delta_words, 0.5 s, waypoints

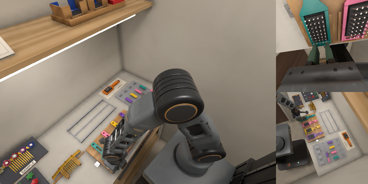R -92 708 194, 0 100 -1, 57 1 82, 20. Base. Camera 759, 0 73 68, 100 -1 0

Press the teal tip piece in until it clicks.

R right 4 up 29 away 11 tipright 1 open 26 B500500500
